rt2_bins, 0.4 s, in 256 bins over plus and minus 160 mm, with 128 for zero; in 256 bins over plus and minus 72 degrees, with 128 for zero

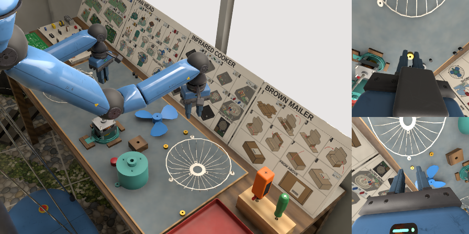R 621 -305 189, -1 0 -100, -93 36 1, 31. L 495 135 128, 0 0 -100, 95 30 0, 16. Base. Camera -72 -1022 1131, 46 55 -70, 78 -62 3

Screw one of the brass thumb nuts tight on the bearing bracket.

0 128 128 128 128 128 128 170 92 62 132 128 128 138 255 128 128 128
